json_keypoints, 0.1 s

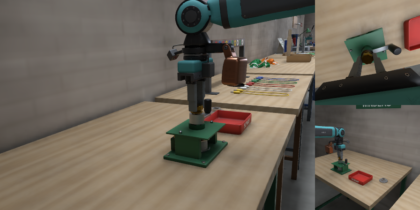R 680 -140 133, 0 -1 -100, -46 -89 1, 32. Camera 678 568 302, 15 -96 -23, -99 -14 -5
{"arm": {"points": [680.2, -138.9, 252.7, 691.9, -116.8, 132.5, 668.0, -162.7, 132.9]}}

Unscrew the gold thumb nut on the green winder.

{"arm": {"points": [680.4, -139.3, 253.5, 698.4, -112.2, 133.2, 661.6, -167.9, 133.7]}}
